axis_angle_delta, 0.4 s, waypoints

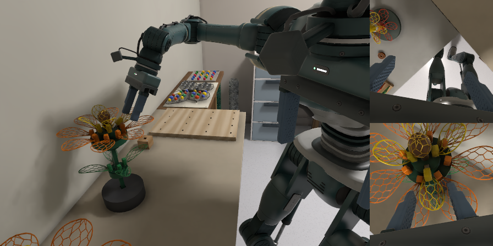R 501 -219 252, 51 14 -85, 28 -96 1, 51. L 312 236 345, 0 0 -100, -1 -100 0, 110. Base. Camera 512 404 518, -23 -86 -46, -95 30 -9

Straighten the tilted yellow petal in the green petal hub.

right position: 0.0 0.0 0.0; gripper: 4.4
left position: 0.0 0.0 0.0
base: 0.0 0.0 0.0
